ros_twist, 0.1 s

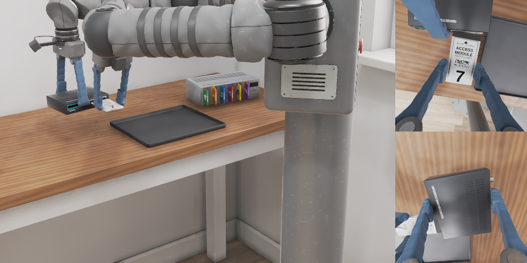R 696 -194 126, 2 -1 -100, 82 -58 3, 109. L 566 -154 129, 20 -16 -97, -64 -77 -1, 51. Camera -60 1302 623, 24 -91 -35, -97 -25 -2

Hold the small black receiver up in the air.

right_twist: {linear: {x: 0.000, y: 0.000, z: 0.000}, angular: {x: 0.00, y: 0.00, z: 0.00}}
right_gripper: {position: 0.099}
left_twist: {linear: {x: 0.010, y: 0.000, z: 0.001}, angular: {x: 0.00, y: 0.00, z: 0.00}}
left_gripper: {position: 0.041}
